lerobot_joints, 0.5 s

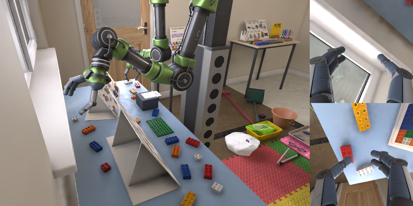R joints 65 -12 103 -32 -109 -65, 154 -489 74, 7 -1 -100, 99 -11 7, 45, tips 0 -32 145, 12 30 146, -12 30 146. L joints -3 9 117 -27 -105 -61, 602 226 320, 66 -15 -74, -29 85 -44, 77, tips 0 48 146, 12 -46 147, -12 -46 147. Torso joints 705. Base. Camera 624 928 660, -38 -80 -47, -91 42 1
{"right_j1.pos": 65.3, "right_j2.pos": -12.1, "right_j3.pos": 103.4, "right_j4.pos": -31.9, "right_j5.pos": -108.6, "right_j6.pos": -64.9, "right_grip.pos": 36, "right_thumb_x.pos": 0.0, "right_thumb_y.pos": -31.9, "right_thumb_z.pos": 145.4, "right_index_x.pos": 11.5, "right_index_y.pos": 30.3, "right_index_z.pos": 146.2, "right_middle_x.pos": -11.5, "right_middle_y.pos": 30.3, "right_middle_z.pos": 146.2, "left_j1.pos": -2.9, "left_j2.pos": 9.2, "left_j3.pos": 117.4, "left_j4.pos": -27.4, "left_j5.pos": -105.5, "left_j6.pos": -60.9, "left_grip.pos": 61, "left_thumb_x.pos": 0.0, "left_thumb_y.pos": 48.0, "left_thumb_z.pos": 145.7, "left_index_x.pos": 11.5, "left_index_y.pos": -46.2, "left_index_z.pos": 147.0, "left_middle_x.pos": -11.5, "left_middle_y.pos": -46.2, "left_middle_z.pos": 147.0, "t1.pos": 704.8, "forward.pos": 0.0, "left.pos": 0.0, "turn_left.pos": 0.0}

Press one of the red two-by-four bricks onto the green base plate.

{"right_j1.pos": 71.4, "right_j2.pos": -12.8, "right_j3.pos": 101.2, "right_j4.pos": -36.7, "right_j5.pos": -104.2, "right_j6.pos": -69.5, "right_grip.pos": 36, "right_thumb_x.pos": 0.0, "right_thumb_y.pos": -31.9, "right_thumb_z.pos": 144.7, "right_index_x.pos": 11.5, "right_index_y.pos": 30.6, "right_index_z.pos": 146.3, "right_middle_x.pos": -11.5, "right_middle_y.pos": 30.6, "right_middle_z.pos": 146.3, "left_j1.pos": -2.9, "left_j2.pos": 9.2, "left_j3.pos": 117.3, "left_j4.pos": -27.4, "left_j5.pos": -105.4, "left_j6.pos": -60.9, "left_grip.pos": 62, "left_thumb_x.pos": 0.0, "left_thumb_y.pos": 48.6, "left_thumb_z.pos": 145.5, "left_index_x.pos": 11.5, "left_index_y.pos": -46.6, "left_index_z.pos": 147.0, "left_middle_x.pos": -11.5, "left_middle_y.pos": -46.6, "left_middle_z.pos": 147.0, "t1.pos": 704.8, "forward.pos": -0.2, "left.pos": 0.1, "turn_left.pos": 0.0}
